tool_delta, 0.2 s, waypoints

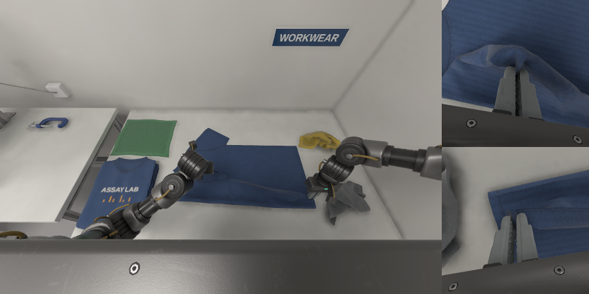R 401 706 231, -1 99 -14, -100 -1 0, 5. L -84 633 319, 0 93 37, 100 0 0, 3. Base. Head 0 55. Camera 1542, 0 82 57, 100 0 0

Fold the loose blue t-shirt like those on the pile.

R500500500500500500502 L500500500500500500497 B500500500 E500500
